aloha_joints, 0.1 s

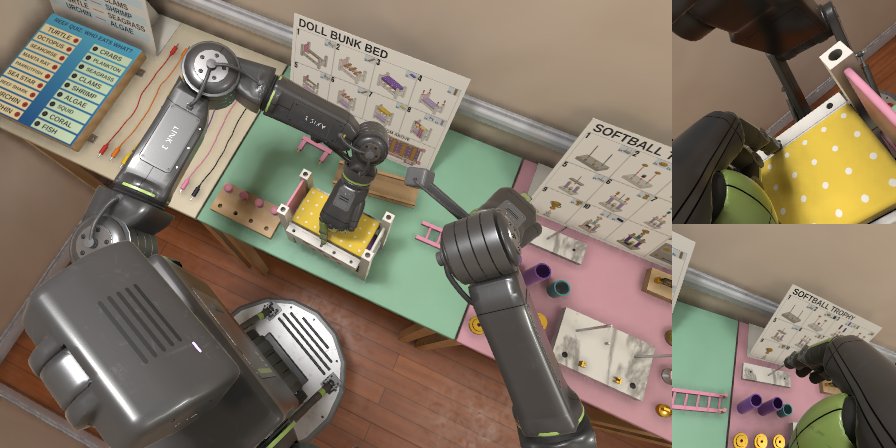R joints 113 38 -77 105 -99 97 -115, 478 -130 1206, 0 0 -100, 100 0 0, 96, tips 15 -12 123, 21 106 124, 4 106 125, -13 107 122, -28 104 102. L joints 99 27 -114 91 -45 80 70, 381 93 930, 0 0 -100, 94 33 0, 62, tips 15 5 125, 15 -97 126, 6 -45 63, -10 -43 55, -22 -42 50. Torso joints 424. Base. Camera 191 -137 1829, 20 24 -95, 75 -66 -1
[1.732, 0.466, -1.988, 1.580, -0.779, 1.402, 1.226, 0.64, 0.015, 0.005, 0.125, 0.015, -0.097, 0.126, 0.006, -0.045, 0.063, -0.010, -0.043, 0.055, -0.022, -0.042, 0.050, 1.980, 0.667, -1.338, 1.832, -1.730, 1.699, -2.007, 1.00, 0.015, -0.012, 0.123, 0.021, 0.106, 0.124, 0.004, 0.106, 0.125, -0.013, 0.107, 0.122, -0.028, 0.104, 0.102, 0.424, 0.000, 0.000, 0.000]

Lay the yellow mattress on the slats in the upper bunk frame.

[1.733, 0.465, -1.988, 1.581, -0.779, 1.402, 1.227, 0.65, 0.015, 0.005, 0.125, 0.015, -0.098, 0.126, 0.006, -0.044, 0.063, -0.011, -0.043, 0.055, -0.022, -0.042, 0.050, 1.980, 0.667, -1.338, 1.833, -1.730, 1.699, -2.007, 1.00, 0.015, -0.012, 0.123, 0.021, 0.106, 0.124, 0.004, 0.106, 0.125, -0.013, 0.107, 0.122, -0.028, 0.104, 0.102, 0.424, 0.000, 0.000, 0.000]
